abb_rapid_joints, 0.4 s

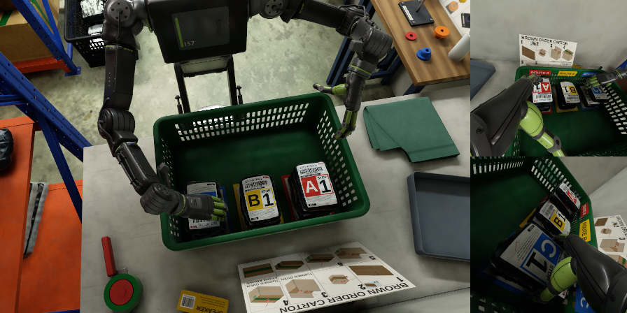R joints 58 18 -43 61 76 -81 -66, 582 -96 125, 9 -2 -100, 1 100 -2, 96, tips 15 -14 121, 21 117 118, 4 114 121, -12 113 118, -28 107 101. L joints 7 66 19 118 94 -76 51, 412 300 327, -4 -72 -69, -98 -11 17, 96, tips 15 36 107, 21 -129 108, 5 -129 109, -12 -130 105, -30 -124 84. Torso joints 457. Base. Camera 835 -33 1087, -40 7 -91, 19 98 -1
T_ROB_R: MoveAbsJ [57.7,18.3,-43.2,60.5,75.8,-80.8,-65.8], vmax, fine, tool0;
T_ROB_R: g_MoveTo 96.0;
T_ROB_R: Set_thumb [15.0,-14.0,121.2];
T_ROB_R: Set_index [21.3,116.6,117.6];
T_ROB_R: Set_middle [3.9,114.2,121.1];
T_ROB_R: Set_ring [-12.3,112.8,118.4];
T_ROB_R: Set_little [-28.1,106.6,100.8];
T_ROB_L: MoveAbsJ [6.7,66.3,18.6,118.0,94.1,-75.7,50.7], vmax, fine, tool0;
T_ROB_L: g_MoveTo 96.0;
T_ROB_L: Set_thumb [15.0,35.5,107.1];
T_ROB_L: Set_index [21.2,-128.5,108.1];
T_ROB_L: Set_middle [4.6,-129.1,108.9];
T_ROB_L: Set_ring [-12.2,-130.0,105.1];
T_ROB_L: Set_little [-30.4,-124.5,84.1];
Set_torso [456.8];
Set_base [0.0,0.0,0.0];

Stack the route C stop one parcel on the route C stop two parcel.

T_ROB_R: MoveAbsJ [57.8,18.3,-43.2,60.3,75.8,-80.9,-65.8], vmax, fine, tool0;
T_ROB_R: Set_thumb [11.5,11.0,124.2];
T_ROB_R: Set_index [20.8,99.7,123.5];
T_ROB_R: Set_middle [4.5,102.1,123.1];
T_ROB_R: Set_ring [-11.6,102.8,121.4];
T_ROB_R: Set_little [-28.6,107.8,99.9];
T_ROB_L: Set_thumb [15.0,35.6,106.9];
T_ROB_L: Set_index [21.2,-129.3,107.7];
T_ROB_L: Set_middle [4.6,-129.2,108.9];
T_ROB_L: Set_ring [-12.1,-130.1,105.1];
T_ROB_L: Set_little [-30.4,-125.3,83.8];
